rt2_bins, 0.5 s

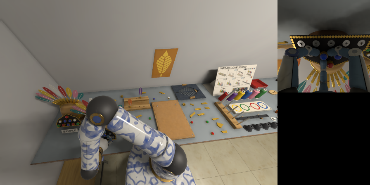R 264 359 916, 79 1 -61, 31 86 40, 24, tips 0 -21 131, 17 9 131, -18 9 132. Base. Camera 18 143 1609, 67 -7 -74, -11 -99 0

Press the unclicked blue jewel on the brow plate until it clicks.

0 119 128 135 128 128 128 210 128 128 129 129 129 129 128 129 129 128 128 128
